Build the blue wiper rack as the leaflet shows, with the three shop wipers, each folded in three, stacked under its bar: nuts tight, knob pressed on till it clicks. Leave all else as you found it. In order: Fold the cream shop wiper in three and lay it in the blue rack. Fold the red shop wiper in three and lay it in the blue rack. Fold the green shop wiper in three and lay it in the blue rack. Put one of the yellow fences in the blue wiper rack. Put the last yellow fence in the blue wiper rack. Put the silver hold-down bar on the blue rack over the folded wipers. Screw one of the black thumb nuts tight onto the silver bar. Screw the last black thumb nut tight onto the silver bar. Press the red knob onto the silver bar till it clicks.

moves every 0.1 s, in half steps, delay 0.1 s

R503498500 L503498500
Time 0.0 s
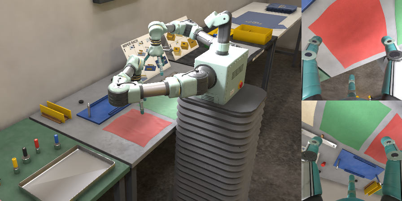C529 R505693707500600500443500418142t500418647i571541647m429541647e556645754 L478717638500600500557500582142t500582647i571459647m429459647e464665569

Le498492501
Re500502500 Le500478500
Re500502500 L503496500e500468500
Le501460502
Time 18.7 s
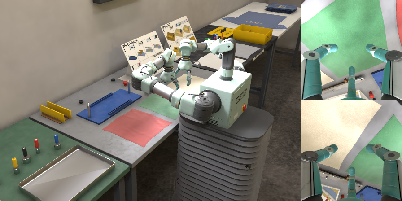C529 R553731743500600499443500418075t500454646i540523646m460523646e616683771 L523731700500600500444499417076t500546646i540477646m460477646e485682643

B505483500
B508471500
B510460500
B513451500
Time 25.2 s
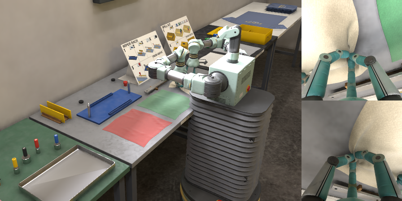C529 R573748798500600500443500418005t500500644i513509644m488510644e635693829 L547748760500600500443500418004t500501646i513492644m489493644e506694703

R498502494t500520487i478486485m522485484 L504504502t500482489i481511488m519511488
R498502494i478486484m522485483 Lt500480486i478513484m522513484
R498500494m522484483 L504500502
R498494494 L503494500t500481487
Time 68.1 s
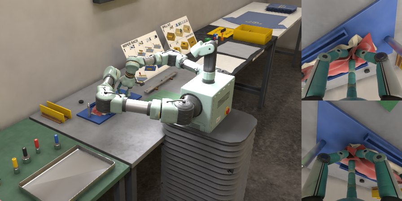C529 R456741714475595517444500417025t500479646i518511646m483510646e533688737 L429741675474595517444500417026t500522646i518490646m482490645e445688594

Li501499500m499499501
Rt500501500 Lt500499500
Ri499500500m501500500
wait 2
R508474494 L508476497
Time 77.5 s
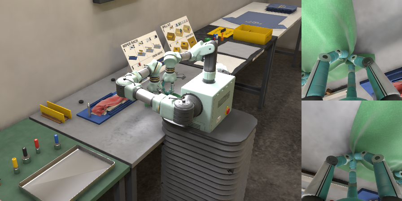C529 R528746731500600500440500420003t500498645i510509643m491509644e590691763 L503746698500600499440500420009t500496644i514490644m486491644e464691640

R506444505 L493444487
R505458504 L496460491
hold
L500494497
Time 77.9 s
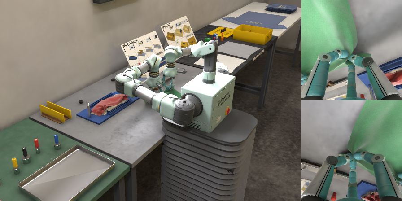C529 R529737732500600500440500420003t500498645i510509643m491509644e592686762 L502737696500600500440500420009t500496644i514490644m486491644e464685638

hold
hold
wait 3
R499492496 L498492494
R487464485501500502500 L484464482502500503500
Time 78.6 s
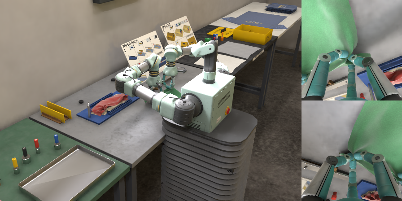C529 R529736733500600500440500420003t500498645i510509643m491509644e592686762 L502736696500600500440500420009t500496644i514490644m486491644e464684638

R472432471504500505500 L469432468504500505500
R462408461505500506500 L461410459505500506500
R459404458506498508500 L459404453505498506500
R458406456506498508500 L458406452506498508500
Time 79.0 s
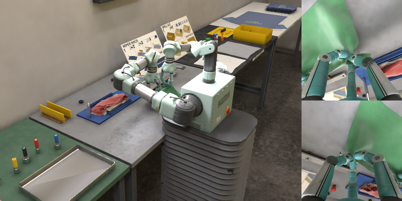C529 R525727729498600501440500420003t500498645i510509643m491509644e586681761 L498727692498600501440500420009t500496644i514490644m486491644e461677633

R454410454506498508500 L454410450506498508500
R448416449506500508500 L447416444506500508500
R442422444507498510500 L440422437507498510500
R436430435508498511500 L434430429507498513500
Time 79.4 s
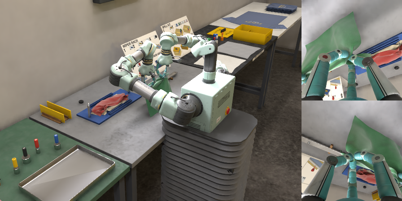C529 R516710721493600505441500419003t500498645i510509643m491509644e576670757 L489711684493600505441500419009t500496644i514490644m486491644e458665621

R428436429509498513500 L428436421508498514500
R423440425511498515500 L423440418508498514500
R420446424511498515500 L419444416509498513500
R419450430509498513500 L416450422509498513500
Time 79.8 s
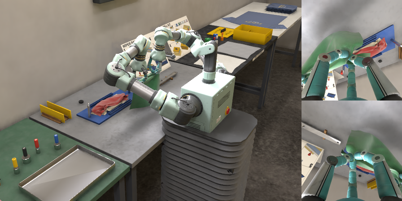C529 R503699709485598510442500418003t500498645i510509643m491509644e561660748 L476699670485598510442500419009t500496644i514490644m486491644e455657603

R419456440507498513500 L417456434508498511500
R419464463507498513500 L418464456505498511500
R419472484505498511500 L419472477504498509500
R420482509505500506500 L419482504
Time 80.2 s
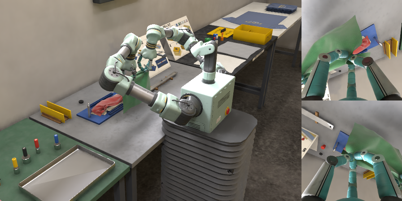C529 R487690698478596515443500418003t500498645i510509643m491509644e549653736 L460691658478596516443500418009t500496644i514490644m486491644e454654585

R421490528 L420490526501498504500
R420498543t500520487 L419498542
R420502553 L419502552
R421504558 L421504555501500502500
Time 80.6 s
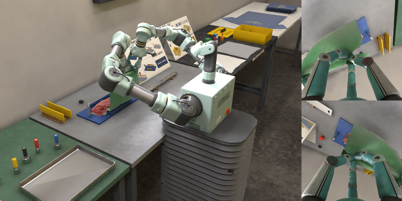C529 R472688702476596517443500418003t500498645i510509643m491509644e542652730 L444689661475596516444500417009t500496644i514490644m486491644e454654585

R427504556t500520486 L427504553
R452502540i482486486 L451500535
L477498516
hold
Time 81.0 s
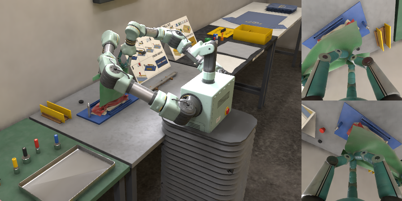C529 R458689711476596517443500418003t500498645i510509643m491509644e536654725 L430690671476596516443500418009t500496644i514490644m486491644e454655594

hold
R504498499501500502500
hold
hold
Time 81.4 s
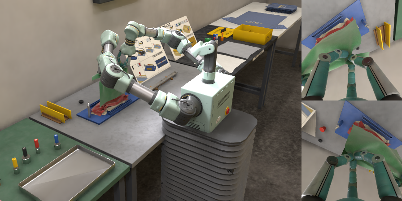C529 R458689712475595517443500418003t500498645i510509643m491509644e536654725 L430689671475595517443500417009t500496644i514490644m486491644e454655595

hold
hold
L504496499
R506496501 L506496501
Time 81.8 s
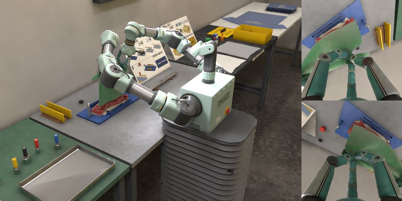C529 R458690712475595517443500418003t500498645i510509643m491509644e536654725 L430690671475595517444500417009t500496644i514490644m486491644e454655595

hold
hold
hold
hold
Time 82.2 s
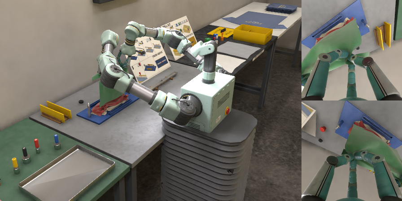C529 R458689712475595517443500418003t500498645i510509643m491509644e536654725 L430689671475595517444500417009t500496644i514490644m486491644e454655595

hold
hold
hold
hold
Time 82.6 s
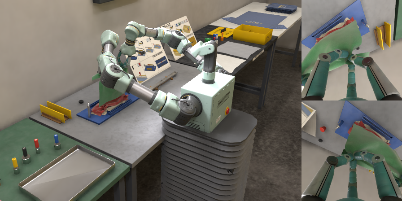C529 R458689712475595517443500418003t500498645i510509643m491509644e536654725 L430689671475595517444500417009t500496644i514490644m486491644e454655595

R491514509 L490514507
R477530516 L479530515
R469544522 L469542522
R466546525 L466544525
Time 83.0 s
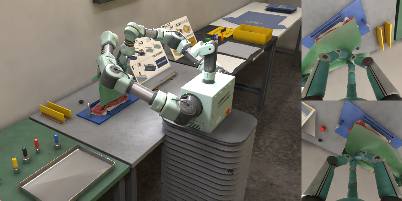C529 R456692713475595517443500418003t500498645i510509643m491509644e535656725 L428692672475595517444500417009t500496644i514490644m486491644e454657596

R469546525 L468544524
R470546524 L469546522
R471548521 L471550521
R471554521 L471554521
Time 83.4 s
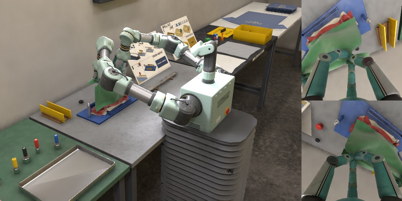C529 R449701718475595517443500418003t500498645i510509643m491509644e531662725 L422701677475595517444500417009t500496644i514490644m486491644e452662601

R469556522 L468556521
R469558522 L468556521
R471556521 L471556521
R474556522 L472556520
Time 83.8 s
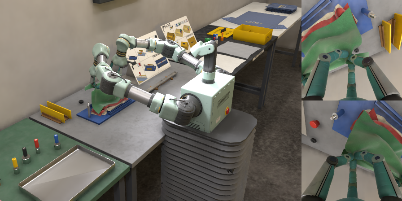C529 R443711722475595517443500418003t500498645i510509643m491509644e526669723 L415711681475595517444500417009t500496644i514490644m486491644e451669605

R477554519 L476554518
R483550515 L482550513
R503538500 L503540500
R522528486 L521528488
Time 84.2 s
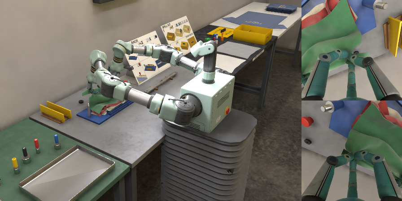C529 R438722725475595517443500418003t500498645i510509643m491509644e523676721 L411722685475595517443500418009t500496644i514490644m486491644e450676609

R540518476 L538516475
R549514469 L548512468
R549516469 L550514466
R548518470 L546520469
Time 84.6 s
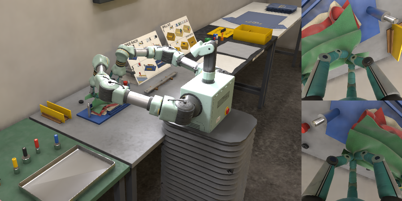C529 R442726723475595518443500418003t500498645i510509643m491509644e527679727 L414726682475595517444500417009t500496644i514490644m486491644e448679603

R542524472 L540524473
R538526475 L537526476
R534528478 L534528478
R530530480 L530530480
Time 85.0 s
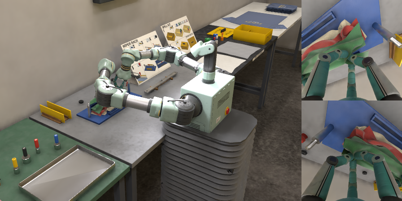C529 R451731717475595518443500418003t500498645i510509643m491509644e531681733 L423731676475595517444500417009t500496644i514490644m486491644e446681596

R527532486 L527532483
R521530488 L521530485
R514520492 L513518491
L506508495
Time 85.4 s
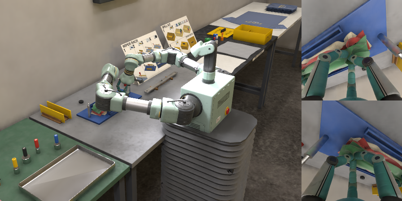C529 R455737714475595518443500418003t500498645i510509643m491509644e533684736 L428737673475595517444500417009t500496644i514490644m486491644e445685593

hold
hold
hold
hold
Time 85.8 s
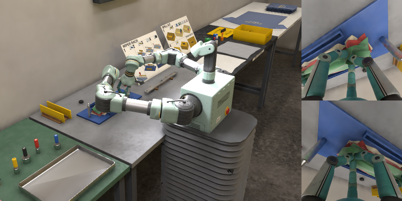C529 R456738713475595517443500418003t500498645i510509643m491509644e533685736 L428738672475595517444500417009t500496644i514490644m486491644e445686592

Rt500517488i484488488m520485485 Lt500485489i480513487m519512488
Rt500502496i494493496m508491494 Lt500502497i490508495m510506495
Rt500485501i506500502m494499501 Lt500518502i502501501m498500501
Rt500482502i510503504m489503503 Lt500522503i506497503m494496503
Rt500479502i512505504m487505503 Lt500523502i508495503m493494503
Rt500488501i508504503m491504502 Lt500515501i508495503m494496502
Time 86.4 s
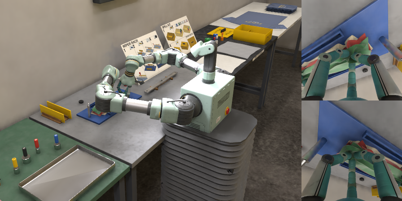C529 R456738713475595517443500418013t500487645i514508644m487508645e533685736 L428738672475595517444500417013t500510645i514492645m485492644e445686592

Rt500495501i503501501m497502501 Lt500507500i507496502
Rt500501500 Lm499500500
Rt500501500m501500500
hold
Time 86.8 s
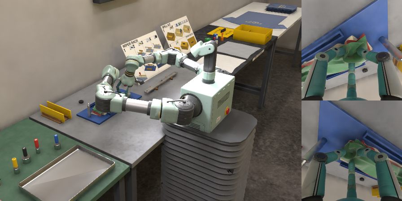C529 R456738713475595517443500418032t500476647i521512647m479512647e533685736 L428738672475595517444500417034t500524647i523487647m479488646e445686592

Li501500500
Li499500500
hold
Lt500499500
R506486498 L506486498i499501499
R509464496 L509464496i499501499
R516444491 L516442491i499501499
R521434488 L521432488i499501500
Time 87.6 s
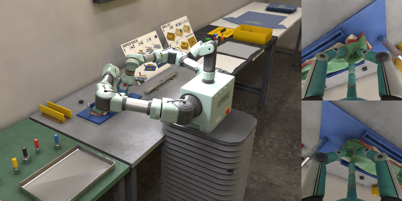C529 R456735713475595517443500418031t500476647i521512647m480512647e533684736 L429735672475595517444500417032t500523647i521488646m479488646e445684592

R530430480 L530430480
R542430472 L542430472
R555430463 L555430463
R565430457 L565428457
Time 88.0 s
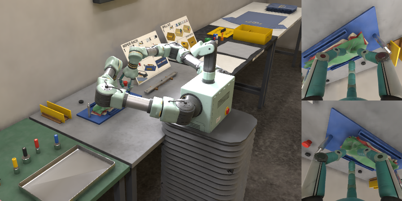C529 R462723709475595517443500418031t500476647i521512647m480512647e536676736 L434723668475595517444500417031t500523647i521488647m479488646e446677589

R557442463 L557442463
R536466479 L535466477
R514488492
hold
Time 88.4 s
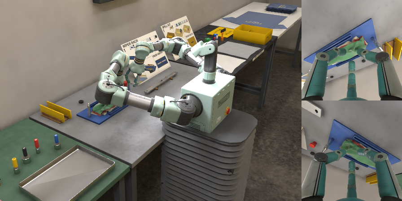C529 R471714703474595518443500418031t500476647i521512647m480512647e539668737 L443714662474595517444500417031t500523647i520488647m479488646e448670584

hold
hold
R485500513496504501500t500502500i497498499m503498499 L506496495
R463502527489508498500t500506498i492496497m507495497 L509496491499500498500
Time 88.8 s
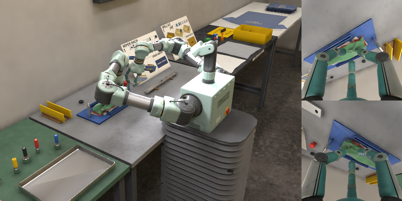C529 R471714703475595517443500418031t500476647i521512647m480512647e539668737 L443714662475595517444500417031t500523647i520488647m479488646e448670584

R436502527470518497500t500502499i497499499m503498499 L509496489
R417494511449524498500t500500501i501501501m499501501 L509498489498500497500
R414470481421524500500t500498501 L508496487498500497500
R421444456401522503500 L508496487498500497500
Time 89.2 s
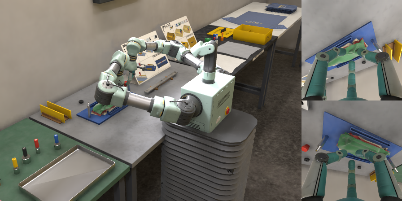C529 R460714706478597504435488425023t500479646i517510646m484509646e535672735 L444714661476596516444500417031t500523647i520488647m479488646e448670583

R429422457390518508500 L511496487498500497500
R435414475386518513500 L511496487
R440406506385520519500 L511498487498500497500
R448400528387520525500 L509498489498500497500
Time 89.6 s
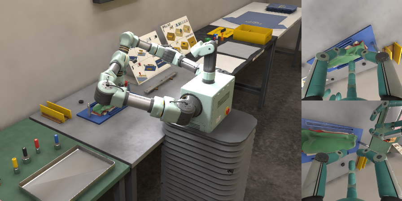C529 R444700698470574440429441462028t500478646i519511647m481511647e528681730 L445714658478596515444500417031t500523647i520488647m479488646e448670581

R462388550391518530500 L509498489498500497500
R478376558397516535500 L509496489498500497500
R500366562408510540500 L511496487498500497500
R520362555420504543500 L511496487498500497500
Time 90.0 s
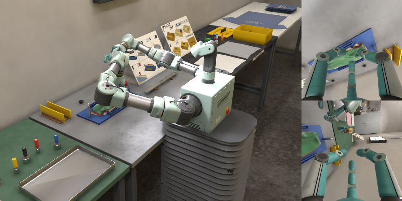C529 R436678706454515413441421518028t500478646i519511647m481511647e525688728 L447714656480597513444500417031t500523647i520488647m479488646e448670580

R541360549433498544500 L511498487498500497500
R555362544443496544500 L509498489498500497500
R567366548449494545500 L508498487498500497500
R576372554451494545500 L509496489
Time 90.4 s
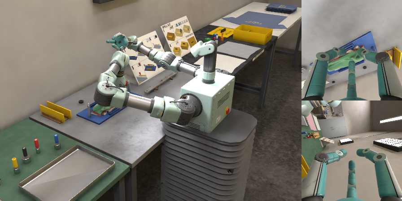C529 R443652716457466416462423551028t500478646i519511647m481511647e526689729 L448714653482598512444500417031t500523647i520488647m479488646e448670579

R585380562451492545500 L509496489498500497500
R589390569451492545500 L511496487
R594402578451494545500 L509498486498500497500
R596414584450494544500 L509498486498500497500
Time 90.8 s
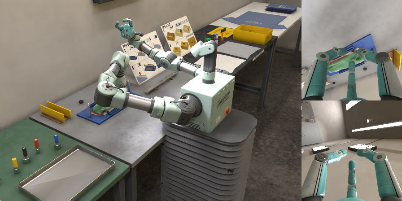C529 R455632727473436428477431569028t500478646i519511647m481511647e527689730 L449714652484598511444500417031t500523647i520488647m479488646e448669577

R600428590450494544500 L508498487498500497500
R602440596450494544500 L509498489498500497500
R606454601451496545500 L509498489498500497500
R608466604451496545500 L509496489498500497500
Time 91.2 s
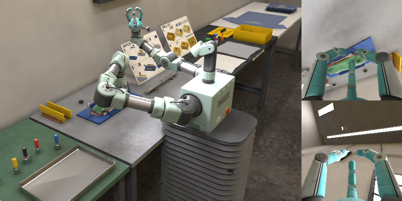C529 R473617744496413451491451587028t500478646i519511647m481511647e528690731 L450714649486599509444500417031t500523647i520488647m479488646e448669575

R611478605451494545500 L509496489498500497500
R612490604453494544500e497498500 L509496486
R618500597458494548500e500492497 L509498486498500497500
R625506587462494553500e500488497 L509498486
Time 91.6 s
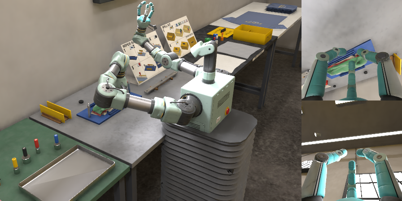C529 R495613768527405483498482598028t500478646i519511647m481511647e528690732 L452714647488599508444500417031t500523647i520488647m479488646e448669574

R633510571467492556500e500490503 L509496489498500497500
R639522562472492560500e500492500 L509500489498500497500
R641532551477494564500e502490499 L508498487498500497500
R644538541481494569500 L508494487498500497500
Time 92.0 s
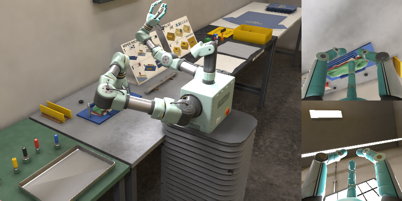C529 R519616783558419503497501600028t500478646i519511647m481511647e528689732 L453714644490599506444500417031t500523647i520488647m479488646e448670573

R642556533483496572500 L509498486
R636568527487496574500 L511500487498500497500
R626582520489498577500 L509498489498500497500
R617596511492500577500 L509496489498500497500
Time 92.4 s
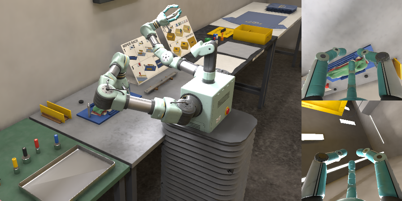C529 R545628790588453511492509599028t500478646i519511647m481511647e528688731 L455714642492600505444500417031t500523647i520488647m479488646e448670571

R604610504493502579500 L508496487498500497500
R592620500494502581500 L509498486498500497500
R571630495494504584500 L509498486
R552636490495506585500e493486487 L509498486498500497500
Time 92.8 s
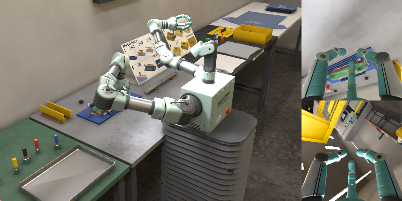C529 R563650791599501511488508599028t500478646i519511647m481511647e527687730 L456714640494600504444500417031t500523647i520488647m479488646e449670570

R531642485495508585500e490482483 L508496487
R513644481495510585500 L508498487498500497500
R491644477495512585500 L509498489498500497500
R471640474495512585500 L509498489498500497500
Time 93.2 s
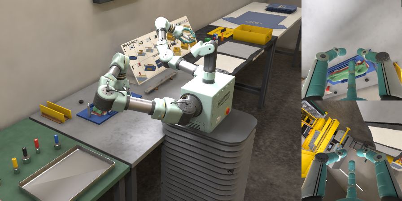C529 R568678789585552506490505599028t500478646i519511647m481511647e525685727 L457714637496600503444500417031t500523647i520488647m479488646e449670568

R452634471494514584500 L509498489498500497500
R438624466495516585500 L509498486498500497500
R429600457501524586500e483484470 L509498486498500497500
R432572451508534586500e480472462 L509496486
